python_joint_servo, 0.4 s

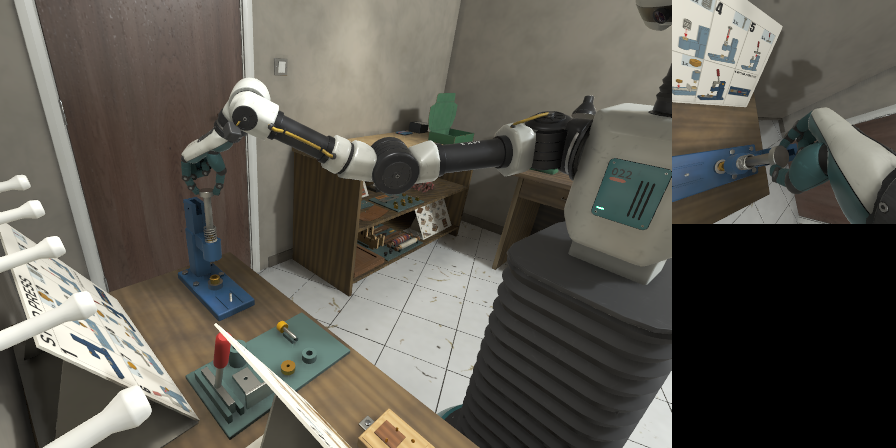R joints 76 30 41 -3 -78 3, 622 -603 279, -9 -14 -99, 84 -54 0, 15, tips 15 26 124, 15 67 125, 7 45 62, -10 43 56, -22 41 51. Torso joints 292. Base. Camera 845 147 559, -56 -71 -42, -80 60 7
arm.servo_j([1.319, 0.530, 0.718, -0.044, -1.361, 0.053])
arm.gripper.move(0.015)
arm.move_thumb(0.015, 0.026, 0.124)
arm.move_index(0.015, 0.067, 0.125)
arm.move_middle(0.007, 0.045, 0.062)
arm.move_ring(-0.010, 0.043, 0.056)
arm.move_little(-0.022, 0.041, 0.051)
torso.move(0.292)
base.move(0.000, 0.000, 0.000)

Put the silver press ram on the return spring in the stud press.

arm.servo_j([1.251, 0.536, 0.750, -0.019, -1.335, 0.074])
arm.gripper.move(0.001)
arm.move_thumb(0.016, 0.041, 0.120)
arm.move_index(0.017, 0.052, 0.121)
arm.move_little(-0.021, 0.041, 0.051)
